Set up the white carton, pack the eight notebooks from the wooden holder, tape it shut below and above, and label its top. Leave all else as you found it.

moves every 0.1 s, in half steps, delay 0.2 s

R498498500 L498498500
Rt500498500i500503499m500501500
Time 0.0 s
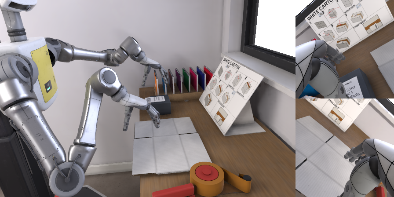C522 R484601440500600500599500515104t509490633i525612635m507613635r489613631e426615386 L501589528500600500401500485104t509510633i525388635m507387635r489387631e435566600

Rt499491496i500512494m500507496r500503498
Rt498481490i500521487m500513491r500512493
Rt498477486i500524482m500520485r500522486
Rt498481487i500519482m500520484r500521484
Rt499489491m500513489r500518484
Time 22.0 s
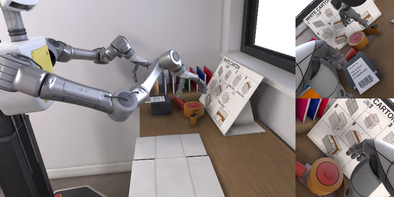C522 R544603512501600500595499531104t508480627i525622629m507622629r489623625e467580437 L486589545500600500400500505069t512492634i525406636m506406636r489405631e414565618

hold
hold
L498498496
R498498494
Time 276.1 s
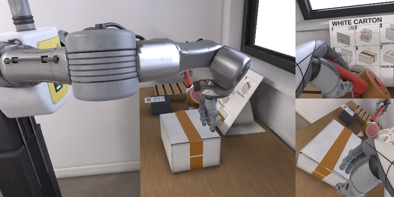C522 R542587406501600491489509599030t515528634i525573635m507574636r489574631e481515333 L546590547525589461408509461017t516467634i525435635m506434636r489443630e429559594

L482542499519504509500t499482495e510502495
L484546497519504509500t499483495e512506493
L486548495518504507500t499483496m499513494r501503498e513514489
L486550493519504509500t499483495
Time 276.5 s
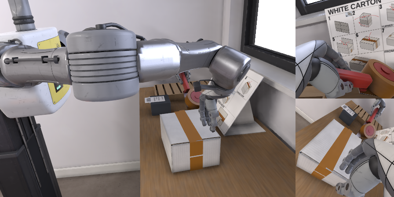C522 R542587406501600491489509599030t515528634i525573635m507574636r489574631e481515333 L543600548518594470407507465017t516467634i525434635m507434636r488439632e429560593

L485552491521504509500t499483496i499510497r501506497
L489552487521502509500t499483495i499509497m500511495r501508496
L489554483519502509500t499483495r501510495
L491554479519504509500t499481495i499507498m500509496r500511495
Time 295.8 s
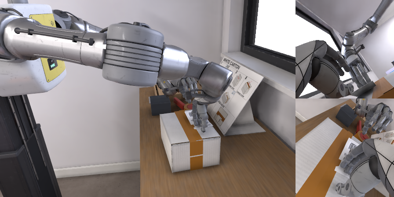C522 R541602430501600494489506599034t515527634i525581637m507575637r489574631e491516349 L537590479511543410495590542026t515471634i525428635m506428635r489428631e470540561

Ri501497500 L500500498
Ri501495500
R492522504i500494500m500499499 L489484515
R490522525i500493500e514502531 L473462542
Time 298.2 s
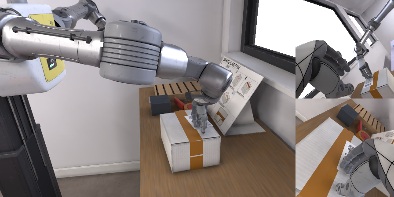C522 R540602427501600493489507599030t515527634i525574635m507573635r489574631e491515348 L492557541529568433471574561026t515471634i525428635m506428635r489428631e407488603

R498440492i500504501
R496424500i501507502 L494496496
R495418508e502454500 Le506504500
R495414514e506452506
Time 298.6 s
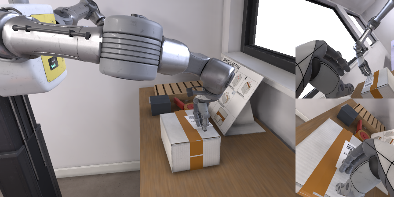C522 R541594426501600491489509599027t515528634i524569634m507573635r489574631e490509345 L492557540529567432471574561026t515471634i525428635m506428635r489428631e406488603

R497434512i500501500e504468506
R498468504e502484506
Re504502506
hold
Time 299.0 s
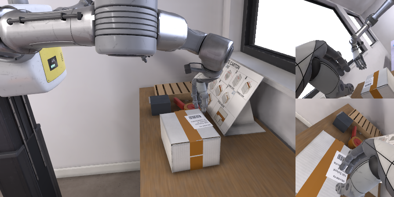C522 R540579429502600491489509599029t515528634i525573635m507573635r489574631e490501345 L492557541529567432471574561026t515471634i525428635m506428635r489428631e407488603

hold
hold
hold
hold
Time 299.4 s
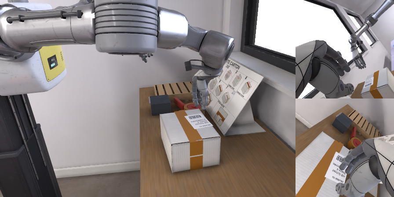C522 R540580428501600491489509599030t515528634i525573635m507573635r489574631e490501345 L492557540529567432471574561026t515471634i525428635m506428635r489428631e407488603

R496500496 L496498496
hold
hold
R498498498
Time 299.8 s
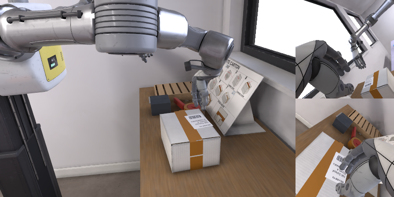C522 R540580428501600491489509599030t515528634i525573635m507573635r489574631e490501345 L492557540529567432471574561026t515471634i525428635m506428635r489428631e407488603

hold
R498504504
R496528526
R493552549
R494562561e525538555
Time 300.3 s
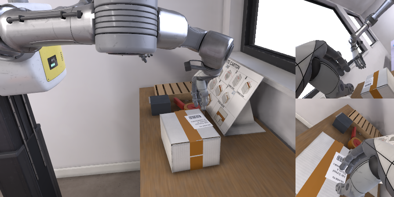C522 R540581429501600491489509599030t515528634i525573635m507573635r489574631e491503347 L492557540529567432471574561026t515471634i525428635m506428635r489428631e407488603

R494560561e524536557
R493554549e517536547
R494546532e512532537
R493540518
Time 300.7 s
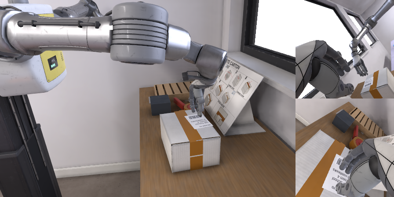C522 R539594442500600491489509599030t515528634i525573635m507573635r489574631e495510357 L492557541529567432471574561026t515471634i525428635m506428635r489428631e406488603

R497532514 L498496496
R497524516
R495516522
R494508526
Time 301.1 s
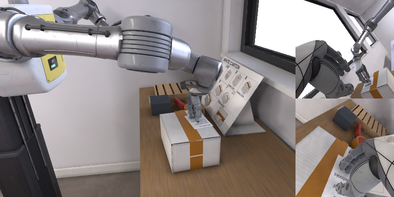C522 R539602447501600491489509599030t515528634i525573635m507573635r489574631e497515362 L492557540529567432471574561026t515471634i525428635m506428635r489428631e406488603

R494506532i500506501m500503501
R492506535i500508502m500504502
R492506533i501509502m500505502
R493506518i501510503m500506503
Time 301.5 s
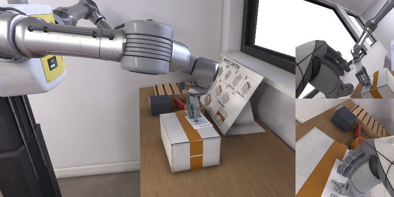C522 R538602453501600491489509599025t515528634i524568634m507570634r489574631e498516367 L492557540529567432471574561026t515471634i525428635m506428635r489428631e406488603

R496502506i501511503
R496484500i501512503m500507503e502486504
R496462502i501511502e504472504
R497440510i500501500m500501500
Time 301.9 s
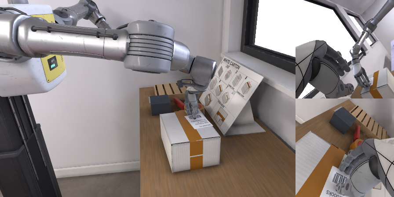C522 R538602457501600492489509599029t515528634i525573635m506573635r489574631e498515368 L492557540529567432471574561026t515471634i525428635m506428635r489428631e406488603

R495428518i500495499m500497499
R494422524i500494499
R494426526i500496499m500498499
R495454516
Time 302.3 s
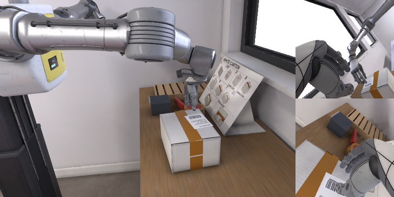C522 R537588461501600491489509599032t515527634i525576636m506575636r489574631e499507369 L492557540529567432471574561026t515471634i525428635m506428635r489428631e406488603

Re503490510
hold
hold
hold
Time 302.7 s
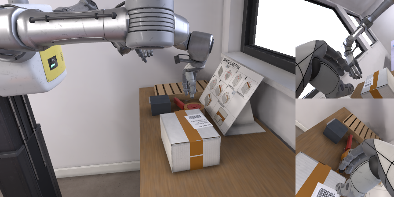C522 R537582463501600491489509599030t515527634i525574635m506574635r489574631e500503370 L492557540529567432471574561026t515471634i525428635m506428635r489428631e406488603

hold
Rt499497501i500505500m500501500
Rt497481502i501525499m500514500r500506500
Rt493456496i500544492m501539495r500526499
Rt492444484i500555481m500556484r500545492
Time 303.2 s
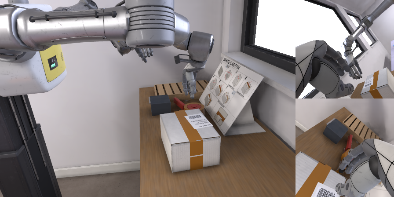C522 R537582463501600491489509599055t513515636i526590635m506583636r489578632e500503370 L492557540529567432471574561026t515471634i525428635m506428635r489428631e406488603

Rt495457482i499543478m500547481r500556479
Rt498476484r500539481
Rt499489491m500513490r500519488
Rt500496495r500508493
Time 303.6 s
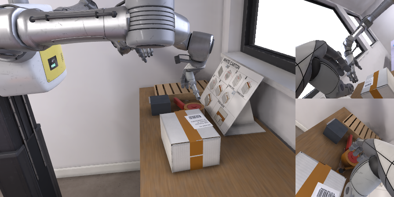C522 R537582463501600491489509599104t506465619i525640614m507636618r489635615e500503370 L492557540529567432471574561026t515471634i525428635m506428635r489428631e406488603

hold
R500496506500504500500t500506506i500497502m500497503r500497503
R506492528502522500500t501513510i500494506m500493507r500492508
R509488548502538498500t501512509i500491509m500490510r500489510
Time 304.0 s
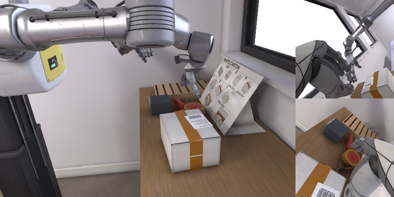C522 R537582464501600491490509599104t506463617i525642612m507642613r489642609e500503371 L492557540529567432471574561026t515471634i525428635m506428635r489428631e406488603

R510486558504544498500i500489510m500489510r500489509
R512486559504546496500i500489509m500489509r500489509
R512488559504546496500i500494504m500494504r500496504
R512486559504548496500i500494504m500495503r500496503e505494550
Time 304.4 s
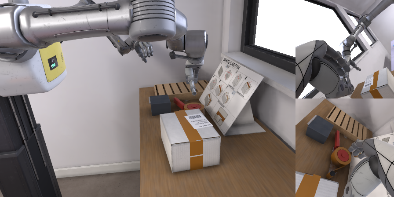C522 R540580475499600492520508598104t507474626i525629624m507628626r489627622e501499378 L492557541529567432471574561026t515471634i525428635m506428635r489428631e406488603

R512488557504548496500e505508554
R512490559504546496500e503518552
R512494563506546496500t500501500e502528560 Le506506500
R514494567506546496500t500503500
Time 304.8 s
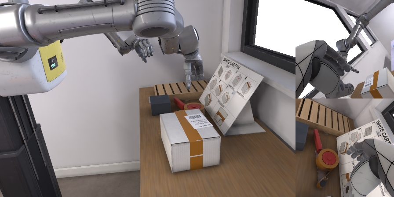C522 R543578488498600494552506585104t507476627i525623628m507624629r489624625e502499388 L492557540529567432471574561026t515471634i525428635m506428635r489428631e406488603

R514496569504546496500t500503501i500498501m500499500
R514500571504546496500t500499500i500501500m499500500
R515502573504548496500t499500500i500501500
R514504571504548496500t500507502i500497501m500498500e479522608
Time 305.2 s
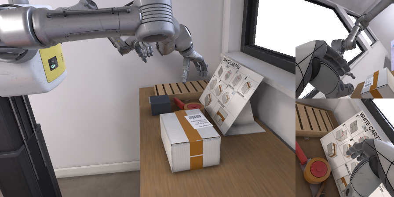C522 R547578505499600498580502560104t507477627i525623628m506623629r489624625e502505404 L492557540529568432471574561026t515471634i525428635m506428635r489428631e406488603

R514502571502546496500t500515504i500492502m500496501
R512500563502540496500t500498499i500501500m500501500
R504500536502524496500t499495498i500504499m500502500
R501498510
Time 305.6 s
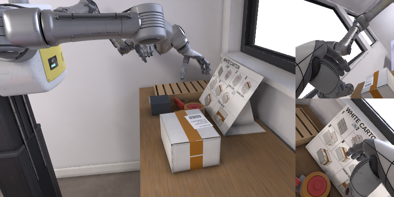C522 R550579518499600499594501535104t508486629i525619630m506621629r489623625e496509425 L492557541529567432471574561026t515471634i525428635m506428635r489428631e406488603

hold
hold
hold
hold
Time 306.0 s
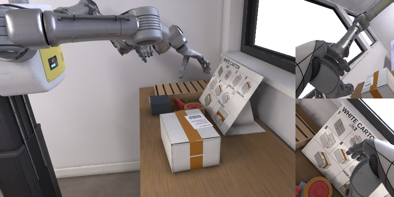C522 R551579519500600500595500532104t508479627i525623629m506623629r489623625e495510427 L492557540529568432471574561026t515471634i525428635m506428635r489428631e406488603

R496502500 L498504500
R498514498e497522508 L498516498e508518500
R498530496e496538506 L498530496e506534500
R498544496e496548506 L498542496e506546500
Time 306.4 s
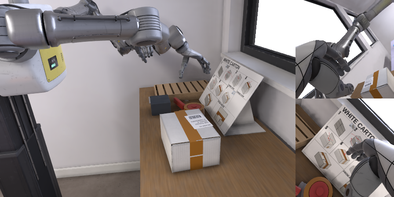C522 R551580519501600500595500532104t508479627i525623629m506623629r489623625e495511428 L492559541529567432471574561026t515471634i525428635m506428635r489428631e407489603

R498552496e497554508 L498552498e510552499
R498552498e497556508 L498552498e508552500
R498546498e497552508 L498546498e506552500
R496542496e496548506 L498542496e504550500
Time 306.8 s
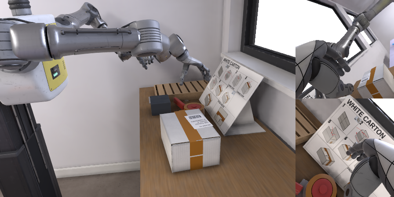C522 R551591519500600500595500532104t508479627i525623629m506623629r489623625e495521428 L492569541529567432471574561026t515471634i525428635m506428635r489428631e407499603

R496540496e496548506 L498540496e504548500
R498542496e497550508 L498542496e506548500
R498544498e497550508 L498544498e506548500
R498536498e496544506 L498536498e502546500
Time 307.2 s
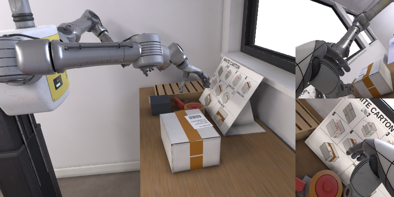C522 R551601519500600500595500532104t508479627i525623629m506623629r489623625e495531428 L492579540529567432471574561026t515471634i525428635m506428635r489428631e407509603

R498522498e498532506 L498522498e498536500
hold
hold
hold
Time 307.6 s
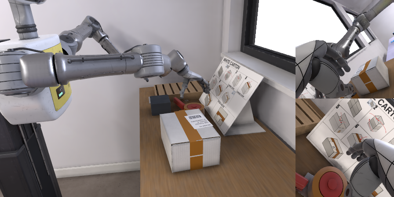C522 R551606519500600500595500532104t508479627i525623629m506623629r489623625e495537428 L492585540529567432471574561026t515471634i525428635m506428635r489428631e406515603

hold
hold
R498520498
R498542498
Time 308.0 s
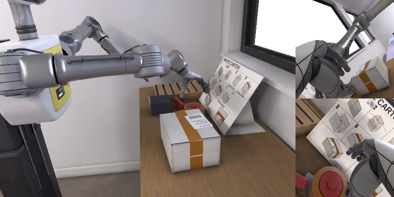C522 R551606519500600500595500532104t508479627i525623629m506623629r489623625e495537428 L492584540529567432471574561026t515471634i525428635m506428635r489428631e406515603

R496552498
R498552498
R498550500502502500500
R496552500
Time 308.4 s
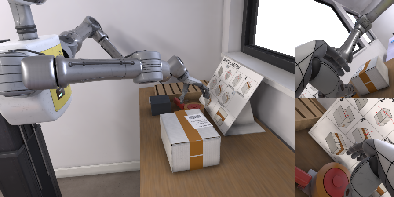C522 R551616519500600499595500532104t508479627i525623629m506623629r489623625e494544429 L492584540529567432471574561026t515471634i525428635m506428635r489428631e406515603

R498550500e481536519
R498548500e481532521
R498528498
R496510496
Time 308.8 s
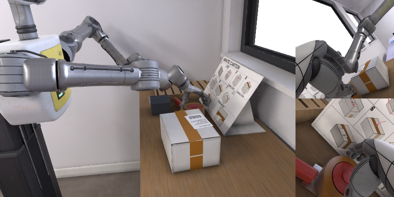C522 R551628520500600500595500531104t508479627i525623629m506623629r489623625e491551432 L492585540529567432471574561026t515471634i525428635m506428635r489428631e406515603

hold
hold
hold
hold
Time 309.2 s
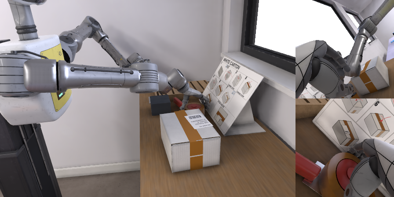C522 R551629520500600500595500531104t508479627i525623629m506623629r489623625e491552433 L492584540529567432471574561026t515471634i525428635m506428635r489428631e406515603

R498496498
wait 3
Rt500503502i500495503m500497503r500497502
Rt501505502i500494503m500495503r500495503
Rt500503501i500494503m500495503r500495503
Ri500495503m500494503r500495503
Rt500502502m500495503r500496503
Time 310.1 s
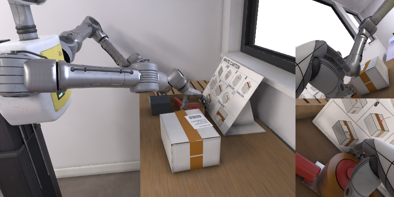C522 R551629520500600500595500531104t508483629i525618631m506619632r489620628e491552433 L492584540529567432471574561026t515471634i525428635m506428635r489428631e406515603

Rt500503502i500495502m500495502r500495503
Rt500504503i500499500m500495501r500494501
Rt501505503m500495501r500494500
Rt500502500m500495500r500495500
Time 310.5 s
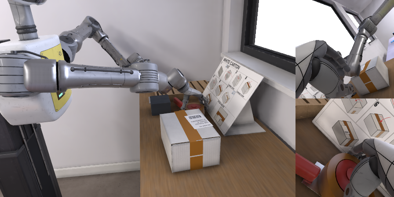C522 R551629520500600500595500531104t508485631i525614634m506613635r489614631e491552433 L492584540529567432471574561026t515471634i525428635m506428635r489428631e406515603

Rt500505501i500499500m500499500
Rt500518505i499491503m500495501 L500498498
Rt500530505i499485504m500491501
Rt501541504i499480504m500486501r500494501
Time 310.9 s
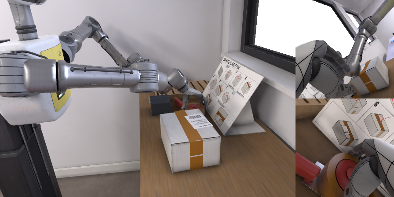C522 R551629520500600500595500531104t508487631i525615633m506610635r489608631e491552433 L492584540529567432471574561026t515471634i525428635m506428635r489428631e406515603

Rt500540503
Rt500536503i498480504m500484500r500492501
Rt499535503
Rt499535503
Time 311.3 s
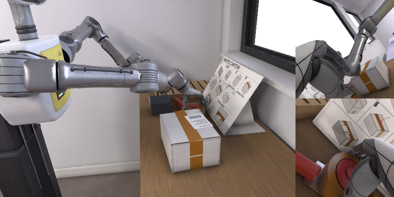C522 R551628520500600500595500531104t509491633i525612634m506611635r489608631e491552433 L492584540529567432471574561026t515471634i525428635m506428635r489428631e407515603

Rt499536503
Rt499536503
R498496496t499536503
R498490496t498535503
R498478498t498535503
R498460498t498535503
R498446496t498535503
R498438496t497535503r501492501
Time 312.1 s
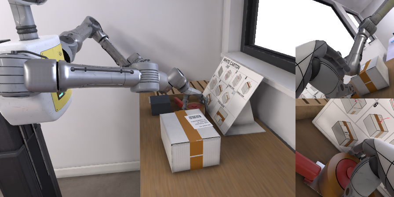C522 R551625520500600500595500531104t509491633i525612634m506611635r488608631e492550431 L492585540529567432471574561026t515471634i525428635m506428635r489428631e406515603

R498432496t497535503
R498424498t497535503e508452502
R498418498t497535503e506446498
R496414498t496535503m501484501e506448502
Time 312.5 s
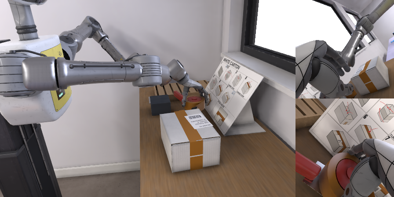C522 R551614520500600500595500531104t509491633i525612634m506611635r489608631e494542429 L492584540529567432471574561026t515471634i525428635m506428635r489428631e406515603

R498416496t496535503e504456502
R498414496t496535503e502454500
R498432496t496535503e500462502
R496464498t496535503
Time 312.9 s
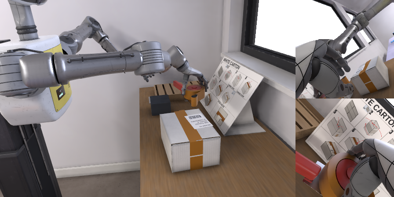C522 R551597520500600500595500531104t509491633i526612634m506611636r489608631e496531427 L492584540529567432471574561026t515471634i525428635m506428635r489428631e407515603

R498488498t496535503
Rt495535502r501493501
Rt495535502
R494494474500492502500t495534502r501492501
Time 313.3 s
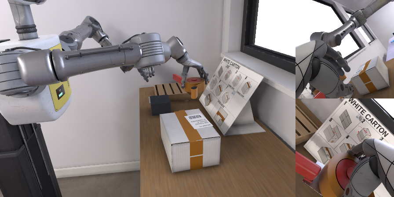C522 R551591520500600500595500531104t509491633i526612634m506611636r489608631e496528427 L492584540529567432471574561026t515471634i525428635m506428635r489428631e407515603

R490492434500476500500t495533502
R490490402500466500500t495533502e532490378
R487490391502462502500t494533502e524486372
R487490393500462502500t494533502i498481504r501492501e515484379 Le504506500
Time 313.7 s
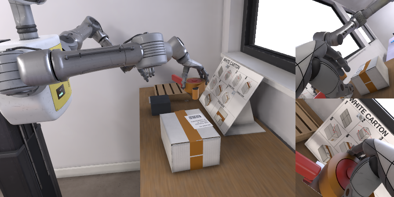C522 R550591512501600500591500541103t509492633i526612634m507611636r489608631e500527411 L492585541529567432471574561026t515471634i525428635m506428635r489428631e407515603

R486490397500462502500t494533502e505484381
R488486399500462502500t494533502e497480388
R485494395500462502500t494533502e491486394
R487492393500462502500t494533502e486482401
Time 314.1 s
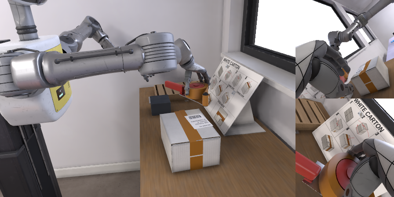C522 R548589490501600501576499565103t509492633i526612634m507611636r489608631e502523385 L492584540529567432471574561026t515471634i525428635m506428635r489428631e406515603

R487490393500462502500t494533502e480476409
R487492395500462502500t493533502e475474413
R486492397500462502500t493533502e473474424
R486492397500464502500t493533502
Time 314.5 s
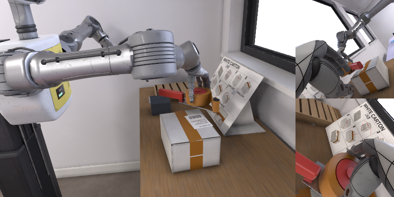C522 R545588468501600501556499583103t509492633i526612634m507611636r489608631e497519364 L492585540529567432471574561026t515471634i525428635m506428635r489428631e407515603

R487494395500468502500t493533502
R487496395498472502500t493533502
R487496395498472502500t493532502
R485496395498472502500t493532502r502492501
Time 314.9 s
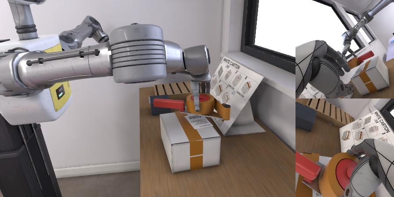C522 R543588447500600501533499594103t509492633i526612634m507611636r489608631e490516347 L492584540529567432471574561026t515471634i525428635m506428635r489428631e407515603

R487496395500472502500t493532502e467510446
R488498397500472502500t492532502
R488498397500472502500t492532502r501492501
R488498397498474502500t492532502
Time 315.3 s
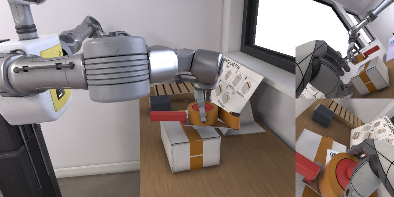C522 R540588423500600501511499599103t509492633i526612634m507611636r490608631e482519334 L492584540529567432471574561026t515471634i525428635m506428635r489428631e407515603

R485498395498474502500t492532502e470510464
R486500397500472502500t492532502e472506470
R488502399500472502500t492532502
R491512414498476502500t492532502
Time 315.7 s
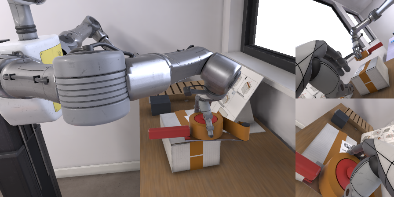C522 R538588404500600500494500600103t509492633i526612634m507611636r490608631e474521325 L492584540529567432471574561026t515471634i525428635m506428635r489428631e407515603

R492532438498484502500t492532502
R494552464498492502500t492532502
R495568484498496500500t492532502
R496576496t492532502e511534509
